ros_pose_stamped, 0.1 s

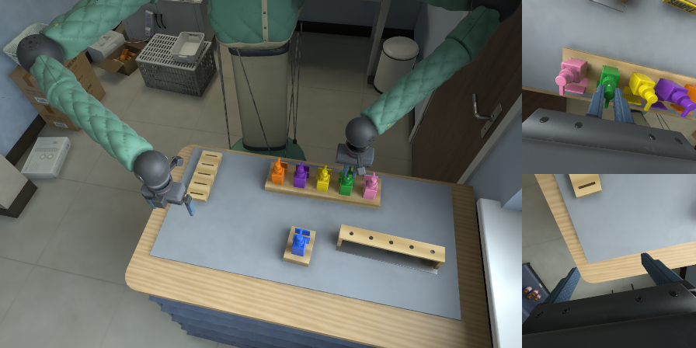R 833 -219 230, 0 0 -100, 20 98 0, 110. L 656 333 147, 0 0 -100, -20 -98 0, 18. Base. Camera 1351 106 1159, -56 -6 -82, -3 100 -5
right_pose: {position: {x: 0.8335, y: -0.2189, z: 0.2303}, orientation: {x: -0.101, y: -0.995, z: 0.000, w: 0.002}}
right_gripper: {position: 0.1097}
left_pose: {position: {x: 0.6555, y: 0.3330, z: 0.1470}, orientation: {x: 0.995, y: -0.102, z: 0.000, w: 0.002}}
left_gripper: {position: 0.0178}
base: {forward: 0.0000, left: 0.0000, turn_left: 0.000}

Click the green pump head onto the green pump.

right_pose: {position: {x: 0.8333, y: -0.2189, z: 0.2303}, orientation: {x: -0.101, y: -0.995, z: 0.000, w: 0.002}}
left_pose: {position: {x: 0.6559, y: 0.3328, z: 0.1456}, orientation: {x: 0.995, y: -0.102, z: -0.001, w: 0.002}}
left_gripper: {position: 0.0087}
